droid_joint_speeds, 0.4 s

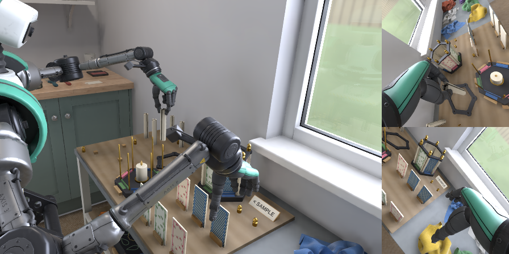R joints 14 65 20 102 84 -85 -20, 469 -437 238, 0 2 -100, 89 46 1, 96, tips 15 -12 123, 21 106 124, 4 106 125, -13 107 122, -28 104 102. L joints 92 44 -70 93 94 -70 -13, 554 93 264, 0 2 -100, -49 87 1, 7, tips 15 -31 124, 15 -61 126, 6 -44 68, -9 -40 61, -20 -37 56. Torso joints 232. Base. Camera 119 -873 637, 46 80 -38, 87 -48 4

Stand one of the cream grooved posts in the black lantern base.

[0.00, 0.00, 0.00, 0.00, 0.00, 0.00, 0.00, 0.00, 0.000, 0.000, 0.000, 0.000, 0.000, 0.000, 0.000, 0.000, 0.000, 0.000, 0.000, 0.000, 0.000, 0.000, 0.000, 0.22, -0.33, -0.01, 0.20, -0.23, -0.13, 0.78, 1.00, 0.000, 0.000, 0.000, 0.000, 0.000, 0.000, 0.000, 0.000, 0.000, 0.000, 0.000, 0.000, 0.000, 0.000, 0.000, 0.000, 0.000, 0.000, 0.000]
